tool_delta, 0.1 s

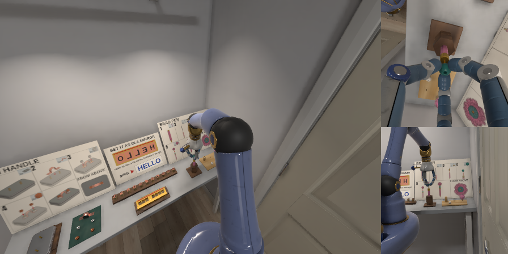R 23 581 518, -1 100 1, -24 -1 97, 12, tips 0 -13 146, 12 7 146, -13 7 146. Base. Camera 729, 0 58 82, 100 0 0

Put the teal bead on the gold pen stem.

R500500505500500500488t500507496i491495495m509495495
